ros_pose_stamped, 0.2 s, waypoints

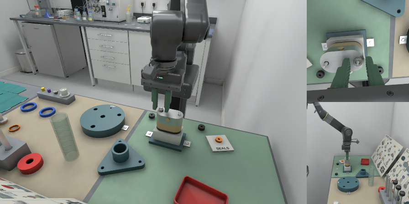R 513 78 980, 0 0 -100, 0 -100 0, 27. Base. Camera 940 200 1279, -80 -27 -54, -34 94 2
pose: {position: {x: 0.5132, y: 0.0783, z: 0.9795}, orientation: {x: 1.000, y: 0.002, z: 0.000, w: 0.001}}
gripper: {position: 0.0267}
base: {forward: 0.0000, left: 0.0000, turn_left: 0.000}

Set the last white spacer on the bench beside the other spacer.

pose: {position: {x: 0.5134, y: 0.0783, z: 0.9754}, orientation: {x: 1.000, y: 0.002, z: 0.001, w: 0.001}}
